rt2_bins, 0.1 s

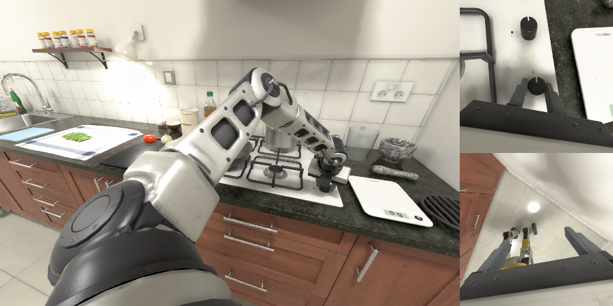R 389 -309 285, 0 0 -100, 0 -100 0, 110. L 622 382 29, 46 21 -86, 44 -90 2, 35. Camera 81 81 424, 40 80 -46, 89 -45 0

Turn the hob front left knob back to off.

0 128 128 128 128 128 128 0 128 128 128 128 128 128 135
